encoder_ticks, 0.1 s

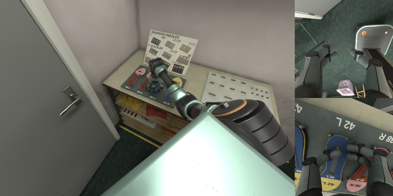R joints 28 25 73 22 -102 -54, 545 -426 871, 0 0 -100, 69 72 0, 11, tips 0 -14 128, 12 14 131, -12 14 130. L joints -38 9 128 0 -92 89, 206 290 774, -3 13 -99, -11 -99 -12, 30, tips 0 24 145, 12 -23 147, -12 -23 147. Torso joints 758. Base. Head -36 52. Camera 111 -45 1513, 50 -36 -79, -59 -81 0
2370,2334,2874,2303,886,1439,11,0,-14,128,12,14,131,-12,14,130,1614,2150,3503,2048,1006,3064,30,0,24,145,12,-23,147,-12,-23,147,758,0,0,2048,1638,2640

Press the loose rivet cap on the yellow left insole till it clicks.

2370,2329,2855,2299,902,1433,12,0,-15,130,12,14,131,-12,13,130,1617,2147,3502,2046,1003,3062,30,0,24,145,12,-23,146,-12,-23,146,758,0,0,2048,1638,2640
